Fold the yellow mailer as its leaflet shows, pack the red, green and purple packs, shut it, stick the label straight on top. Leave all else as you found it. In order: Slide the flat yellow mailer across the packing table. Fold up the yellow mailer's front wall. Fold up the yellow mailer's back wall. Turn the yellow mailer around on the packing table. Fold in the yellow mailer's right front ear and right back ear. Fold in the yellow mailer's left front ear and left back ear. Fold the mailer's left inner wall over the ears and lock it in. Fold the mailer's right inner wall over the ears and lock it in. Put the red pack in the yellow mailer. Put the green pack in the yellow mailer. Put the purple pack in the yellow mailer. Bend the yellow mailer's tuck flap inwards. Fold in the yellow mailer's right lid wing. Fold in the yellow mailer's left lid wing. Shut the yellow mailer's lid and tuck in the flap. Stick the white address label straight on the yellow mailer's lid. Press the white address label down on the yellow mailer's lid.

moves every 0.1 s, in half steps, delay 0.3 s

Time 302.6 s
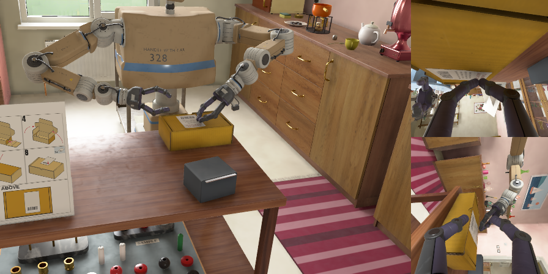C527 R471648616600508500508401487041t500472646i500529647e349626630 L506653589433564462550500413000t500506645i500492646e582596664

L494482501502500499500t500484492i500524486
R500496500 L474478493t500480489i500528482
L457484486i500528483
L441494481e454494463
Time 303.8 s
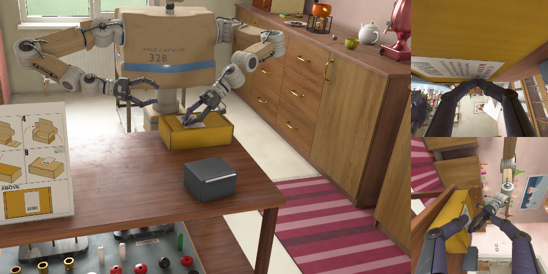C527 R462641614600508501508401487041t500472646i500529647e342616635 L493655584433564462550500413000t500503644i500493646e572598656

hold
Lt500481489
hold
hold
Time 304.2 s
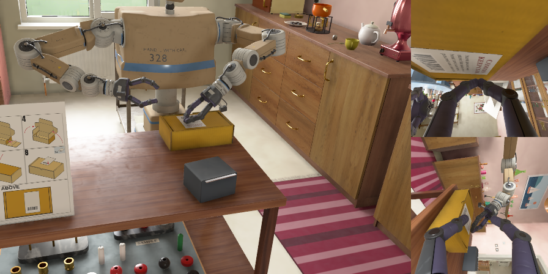C527 R462641613600508501508401487041t500472646i500529647e342616635 L494652584433564462550500413000t500503644i500493646e573596657

hold
Lt500482489i500529482
L502498504t500488493i500521488
Lt500495497i500512495
Lt500501500i500502499
Lt500501499
Lt500500499
L514486511t500502500i500500499
L537468524500498500500t500511501i500491501
L556456534t500521501i500481501
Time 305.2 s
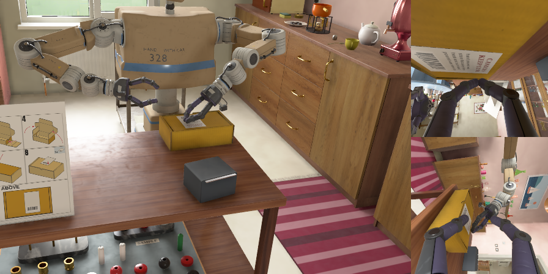C527 R462641613600508501508401487041t500472646i500529647e342616635 L494651584434564462550500413000t500505645i500492646e573595657

L564452541500498500500t500522501i500479501
L567456547t500514500i500486500
L571458551t500505500
L577462557500500500500i500498500e555476568
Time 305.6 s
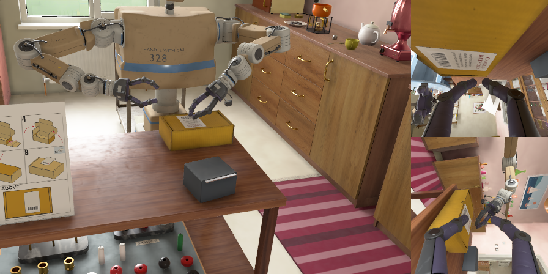C527 R462641613600508501508401487041t500472646i500529647e342616635 L501646588434564461551500414016t500517646i500484647e579593662

L579464563
L583464570t500499500i500501500
L586468575
L568476562
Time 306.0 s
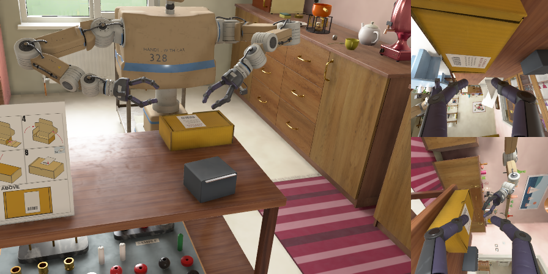C527 R462641613600508501508401487041t500472646i500529647e342616635 L515639598435564460552500414043t500530646i500471647e591588674

L535486534t500499500i500501500
hold
hold
hold
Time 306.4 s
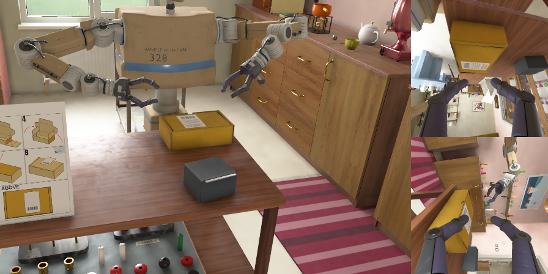C527 R462641614600508501508401487041t500472646i500529647e342616635 L531633611435564460552500415041t500530646i500471647e601587691

hold
hold
L501498502
hold
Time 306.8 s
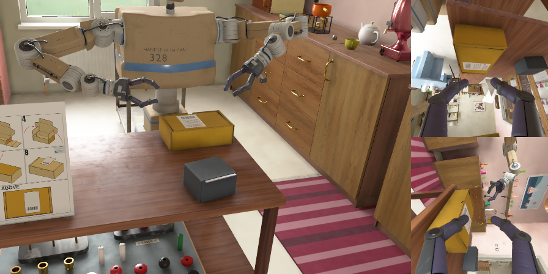C527 R462641613600508501508401487041t500472646i500529647e342616635 L532632612434564461551500414040t500529646i500472647e601587692

hold
hold
hold
hold
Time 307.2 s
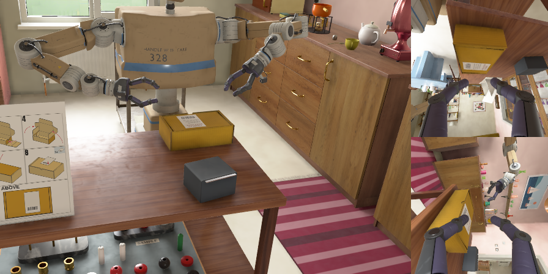C527 R462641613600508501508401487041t500472646i500529647e342616635 L532632612434564461551500414040t500529646i500472647e601587692

hold
hold
hold
hold
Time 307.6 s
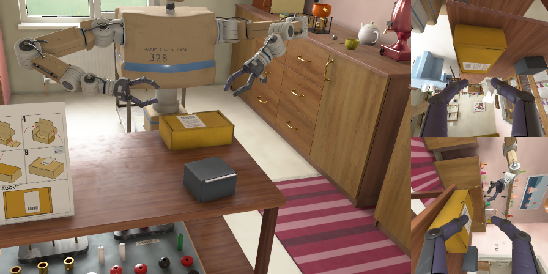C527 R462641613600508501508401487041t500472646i500529647e342616635 L532632612434564461551500414040t500529646i500472647e601587692

done
